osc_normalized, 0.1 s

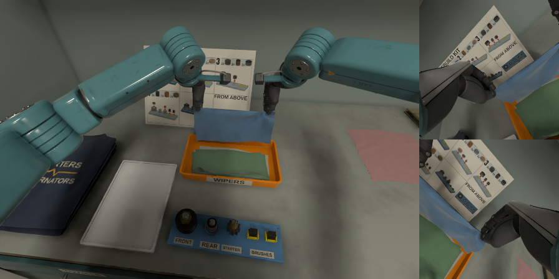R 656 -103 197, -1 0 -100, 100 9 -1, 0, tips 15 34 123, 22 46 124, 4 51 124. L 636 102 197, -1 0 -100, -100 -10 1, 1, tips 15 -43 123, 21 -55 125, 5 -63 124. Base. Head 7 45. Camera 159 10 540, 71 9 -70, 12 -99 0

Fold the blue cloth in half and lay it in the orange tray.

[0.044, -0.003, -0.039, 0.003, -0.009, 0.011, 1.00, 0.000, 0.000, 0.000, 0.000, 0.000, 0.000, 0.000, 0.000, 0.000, 0.039, -0.001, -0.036, -0.001, 0.002, 0.012, 1.00, 0.000, 0.000, 0.000, 0.000, 0.000, 0.000, 0.000, 0.000, 0.000, 0.000, 0.000, 0.000, 0.000, 0.000]
